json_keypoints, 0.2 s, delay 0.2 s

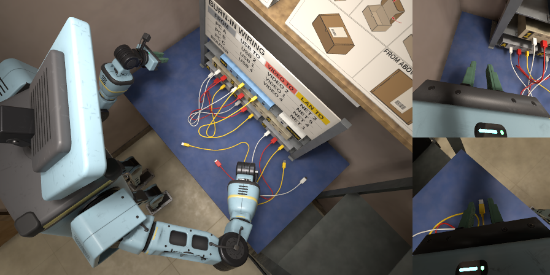R 364 -475 45, -36 -51 -78, -83 56 1, 30. L 513 244 185, 72 0 -70, -1 -100 -1, 24. Base. Camera 225 -379 1166, 19 21 -96, 76 -65 0
{"right": {"points": [406.5, -414.3, 139.4, 384.4, -489.3, 45.1, 343.2, -461.3, 45.6]}, "left": {"points": [426.8, 243.9, 268.8, 512.7, 222.0, 185.0, 513.0, 265.8, 185.3]}, "base": [0.0, 0.0, 0.000]}

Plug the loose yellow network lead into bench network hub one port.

{"right": {"points": [407.5, -410.2, 130.7, 388.3, -477.7, 31.5, 355.8, -458.4, 31.9]}, "left": {"points": [426.8, 243.8, 268.6, 512.7, 221.9, 184.8, 512.9, 265.7, 185.0]}, "base": [0.0, -0.1, 0.000]}
